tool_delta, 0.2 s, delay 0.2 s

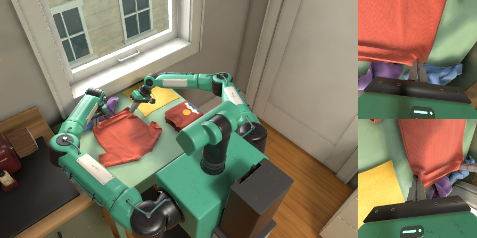R -252 1128 1096, -55 79 -26, -58 -59 -56, 2. L -425 1098 968, -21 98 4, -75 -13 -64, 4. Base. Camera 1912, 0 74 67, 100 -1 0

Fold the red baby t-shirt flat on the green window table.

R500498499483500501502 L499472489477500502502
